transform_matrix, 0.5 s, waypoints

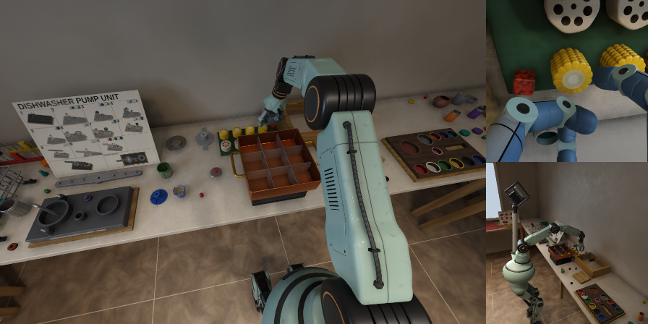R 660 -24 81, 9 19 -98, 48 85 21, 39, tips 0 17 122, 28 16 146, -28 16 146. Base. Head -10 55. Camera 43 198 674, 57 -10 -82, -17 -98 0
matrix: -0.871 0.483 0.090 0.660 0.491 0.851 0.188 -0.024 0.014 0.208 -0.978 0.081; gripper: 0.039; thumb: 0.000 0.017 0.122; index: 0.028 0.016 0.146; middle: -0.028 0.016 0.146
base: 0.000 0.000 0.000
head: -0.175 0.959

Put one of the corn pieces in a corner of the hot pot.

matrix: -0.871 0.483 0.089 0.660 0.491 0.851 0.188 -0.024 0.015 0.208 -0.978 0.041; gripper: 0.048; thumb: 0.000 0.026 0.112; index: 0.031 0.017 0.146; middle: -0.031 0.018 0.146
head: -0.173 0.960
